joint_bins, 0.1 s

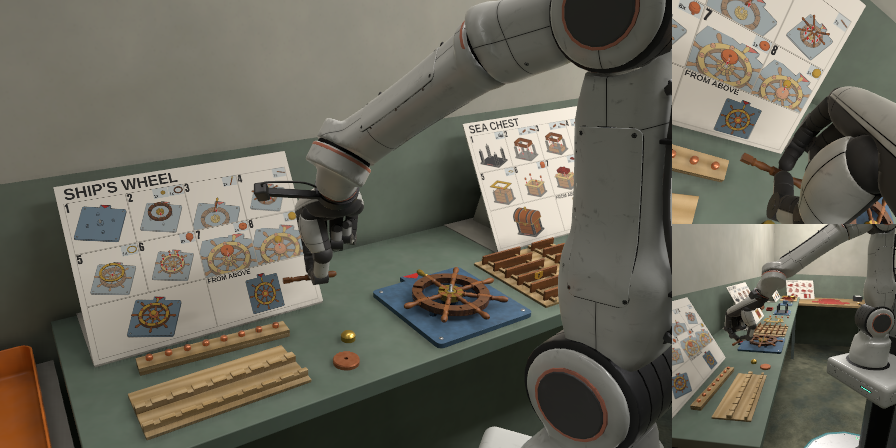R joints 25 -1 126 -48 31 54, 515 -259 109, 2 1 -100, 57 -82 0, 0, tips 24 54 154, 26 78 156, 10 64 89, -15 61 79, -31 59 72. Torso joints 508. Base. Camera 81 583 603, 39 -84 -38, -91 -42 -1

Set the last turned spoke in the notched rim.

124 134 119 118 154 150 0 128 128 128 128 128 128 128 128 128 128 128 128 128 128 128 128 128 128 128
